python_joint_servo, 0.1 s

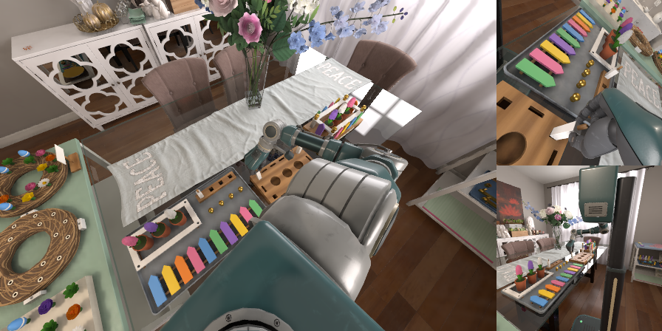R joints -25 54 8 107 82 -72 -77, 311 -329 97, -1 -12 -99, 18 98 -12, 5, tips 15 33 124, 16 61 125, 7 45 62, -10 42 56, -22 42 51. Torso joints 811. Base. Head -46 60. Camera 98 -53 755, 34 -35 -87, -72 -69 0
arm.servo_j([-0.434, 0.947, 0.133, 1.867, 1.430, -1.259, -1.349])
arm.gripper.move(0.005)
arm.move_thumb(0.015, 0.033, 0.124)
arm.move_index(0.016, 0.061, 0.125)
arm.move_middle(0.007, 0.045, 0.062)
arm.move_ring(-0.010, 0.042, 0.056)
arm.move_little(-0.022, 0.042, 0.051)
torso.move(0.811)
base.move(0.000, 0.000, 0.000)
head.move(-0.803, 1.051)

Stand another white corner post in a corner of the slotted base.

arm.servo_j([-0.560, 0.879, 0.265, 1.852, 1.522, -1.193, -1.545])
arm.gripper.move(0.000)
arm.move_thumb(0.016, 0.044, 0.120)
arm.move_index(0.017, 0.050, 0.121)
arm.move_little(-0.021, 0.042, 0.051)
